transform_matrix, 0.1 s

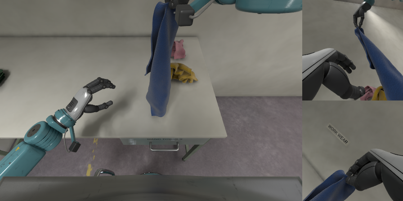R 478 -47 1277, 54 20 -82, 77 28 57, 0, tips 15 42 123, 21 54 125, 4 52 123. L 396 144 1023, 54 -68 -49, -50 20 -84, 49, tips 15 -15 124, 21 -80 125, 4 -80 126. Base. Head 0 57. Camera 115 0 1423, 54 0 -84, 0 -100 0
right matrix: -0.341 0.771 0.538 0.478 0.940 0.280 0.195 -0.047 0.000 0.572 -0.820 1.277; gripper: 0.000; thumb: 0.015 0.042 0.123; index: 0.021 0.054 0.125; middle: 0.004 0.052 0.123
left matrix: -0.673 -0.500 0.544 0.396 -0.702 0.202 -0.683 0.144 0.232 -0.842 -0.487 1.023; gripper: 0.049; thumb: 0.015 -0.015 0.124; index: 0.021 -0.080 0.125; middle: 0.004 -0.080 0.126
base: 0.000 0.000 0.000
head: 0.000 0.998

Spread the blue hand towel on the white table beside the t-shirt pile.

right matrix: -0.342 0.771 0.538 0.478 0.940 0.280 0.196 -0.047 0.000 0.573 -0.820 1.277; thumb: 0.019 0.069 0.110; index: 0.020 0.034 0.115; middle: 0.005 0.046 0.120
left matrix: -0.619 -0.559 0.551 0.400 -0.714 0.109 -0.692 0.137 0.327 -0.822 -0.466 1.026; gripper: 0.047; thumb: 0.015 -0.015 0.125; index: 0.021 -0.079 0.126; middle: 0.004 -0.079 0.126
